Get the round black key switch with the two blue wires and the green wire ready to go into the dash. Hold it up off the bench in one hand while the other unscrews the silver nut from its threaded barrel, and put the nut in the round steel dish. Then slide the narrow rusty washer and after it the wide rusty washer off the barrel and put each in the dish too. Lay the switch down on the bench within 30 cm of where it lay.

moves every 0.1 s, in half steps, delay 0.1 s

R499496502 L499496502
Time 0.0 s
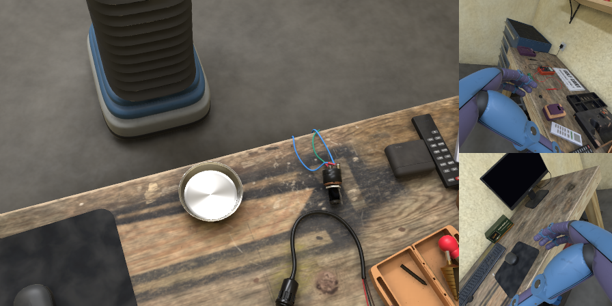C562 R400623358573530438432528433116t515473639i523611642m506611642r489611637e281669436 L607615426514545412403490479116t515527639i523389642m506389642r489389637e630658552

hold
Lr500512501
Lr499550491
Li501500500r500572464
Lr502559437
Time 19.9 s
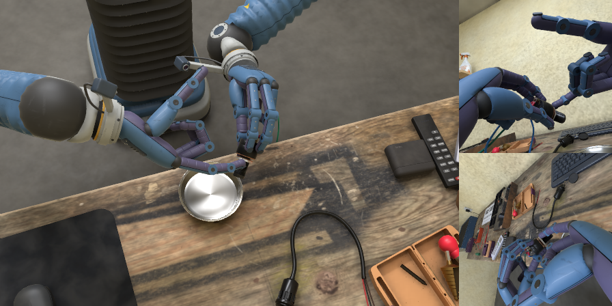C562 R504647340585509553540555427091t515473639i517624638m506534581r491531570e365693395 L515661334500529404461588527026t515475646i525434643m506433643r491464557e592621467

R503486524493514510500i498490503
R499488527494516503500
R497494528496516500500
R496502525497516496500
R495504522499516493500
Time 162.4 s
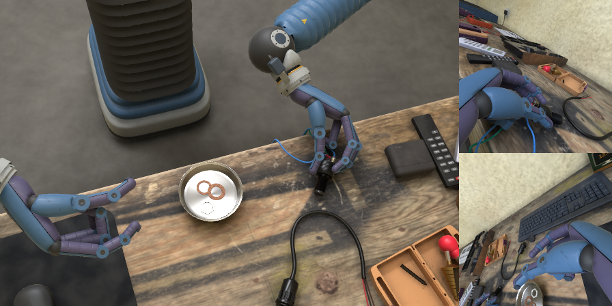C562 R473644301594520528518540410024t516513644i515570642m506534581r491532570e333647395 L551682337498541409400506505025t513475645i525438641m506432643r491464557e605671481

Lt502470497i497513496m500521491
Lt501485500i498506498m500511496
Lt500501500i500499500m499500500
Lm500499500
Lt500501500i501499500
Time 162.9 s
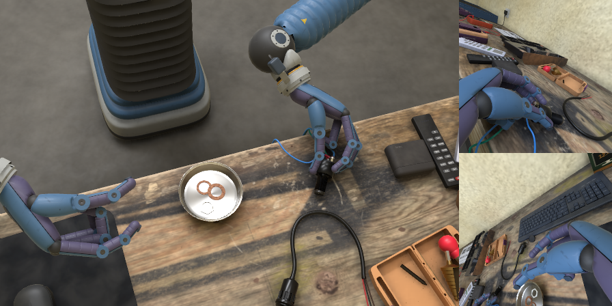C562 R473644301594520528518540410024t516513644i515570642m506534581r491532570e333647395 L552682337498541409400506505026t513476645i524438641m506432643r491464557e605671481

L500498500i500499500m500500499
Lt499501500i500498500m500499500
Lt499506500i500495500m500495500r500501501
Lt500513499i499490500m500492499r500502506
Lt501518498i499488500m500490499r500504508
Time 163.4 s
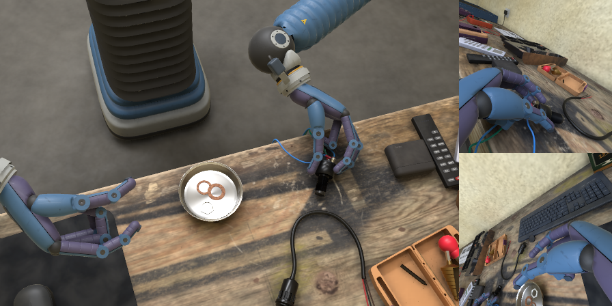C562 R473644301594520528518540410024t516513644i515570642m506534581r491532570e333647395 L551682337498541409400506505034t513480645i525434642m506428643r491464558e605671481

Lt502516498i499489501m501491500r500503508
Lt501508499m501495500r500502506
Lt501502500i500498500m500499500r500500504
L501496503t500499500m500501500r500500503
Lm500502500
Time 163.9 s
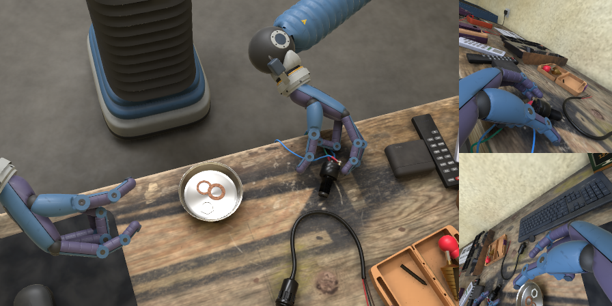C562 R473644301594520528518540410024t516513644i515570642m506534581r491532570e333647395 L551682336498541409400506505065t515498643i524420642m506416642r491469569e605671481

Lm500503500
hold
hold
hold
hold
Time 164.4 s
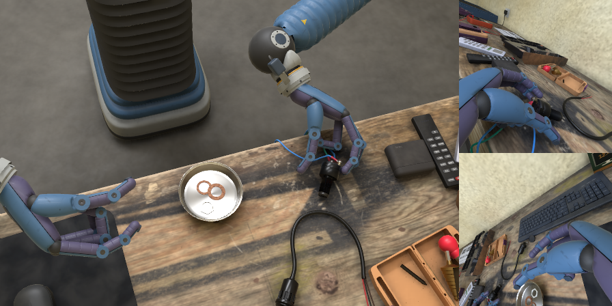C562 R473644301594520528518540410024t516513644i515570642m506534581r491532570e333647395 L552682336498541409400506505062t515497643i524420642m506420642r491469570e605671481

hold
hold
hold
hold
hold
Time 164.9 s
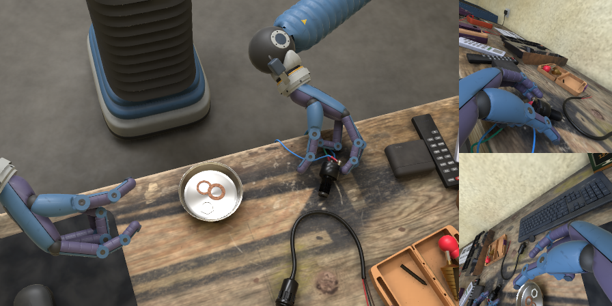C562 R473644301594520528518540410024t516513644i515570642m506534581r491532570e333647395 L552682336498541409400506505062t515497643i524420642m506420642r491469570e605671481

hold
hold
hold
R495496506 L500486504
R489494512 L501472507
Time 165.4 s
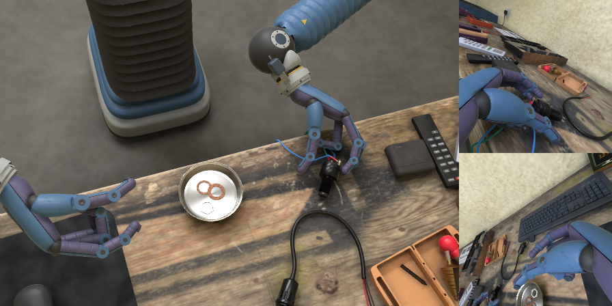C562 R473644302594520528518540410024t516513644i515570642m506534581r491532570e333647395 L552682337498541409400506505062t515497643i524420642m506420642r491469570e605671481

R482492518 L501458507
R475492521 L501448512e503480499
R466492525 L501438523500504500500e512474511
R464490531 L501432537500508500500e521472525
R460490533 L504430549500512500500e528474537
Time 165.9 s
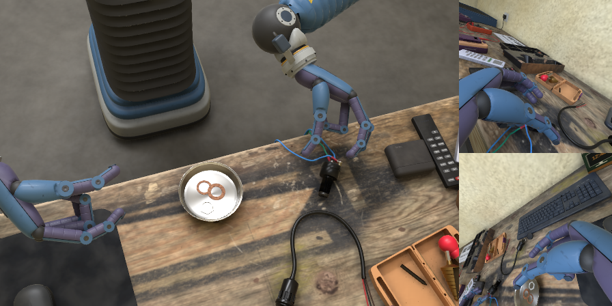C562 R467643306594520528518540410024t516513644i515570642m506534581r491532570e327647398 L552671339497541409400506506062t515497643i524420642m506420642r491469570e607666482

R460488533 L504430556500516500500e533474549
R461492531 L506438557500516500500e532478551
R465492527 L505444550500514500500e528480546
R473494522 L503458538500510500500e519484533
R483494516 L501466528500508500500
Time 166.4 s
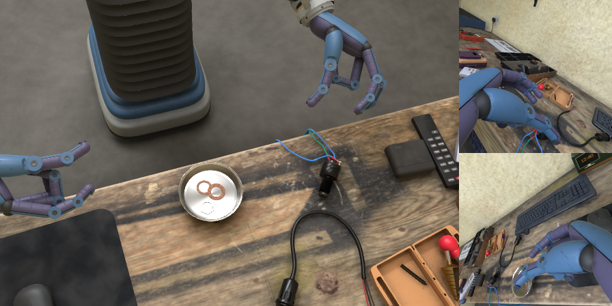C562 R457642313594520528518540410024t516513644i515570642m506534581r491532570e315647404 L552655353486541410402506518062t515497643i524420642m506420642r491469570e615658495

R491496509 L501482516
L501492507
hold
hold
hold
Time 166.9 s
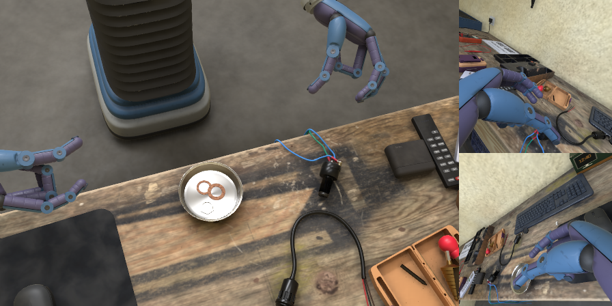C562 R454642315594520528518540410024t516513644i515570642m506534581r491532570e312647406 L552651356483541410403506522062t515497643i524420642m506420642r491469570e617656499

hold
hold
hold
hold
hold
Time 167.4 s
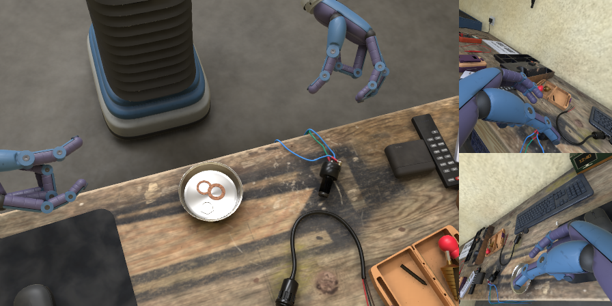C562 R454642315594520528518540410024t516513644i515570642m506534581r491532570e312647406 L552651356483541410403506522062t515497643i524420642m506420642r491469570e617656499

hold
hold
hold
hold
hold
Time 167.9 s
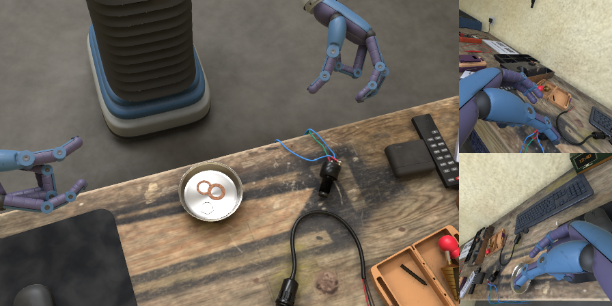C562 R454642315594520528518540410024t516513644i515570642m506534581r491532570e312647406 L552651356483541410403506522062t515497643i524420642m506420642r491469570e617656499

done
